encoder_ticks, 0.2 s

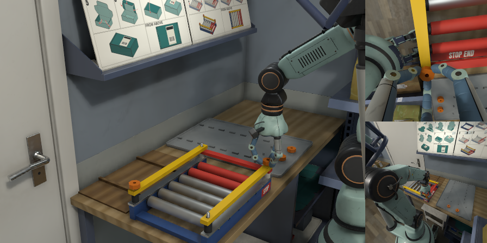R joints 1 -25 140 0 54 46, 207 -6 958, 0 0 -100, 68 -73 0, 24, tips 0 -19 146, 20 8 146, -15 12 146. Torso joints 166. Base. Camera -49 1118 1527, 40 -84 -37, -90 -43 -1
2063,1763,3646,2049,2661,2566,24,0,-19,146,20,8,146,-15,12,146,166,0,0,2048

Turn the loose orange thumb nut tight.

2060,1765,3642,2051,2663,2908,9,0,1,135,-9,-2,129,8,-5,130,166,0,0,2048
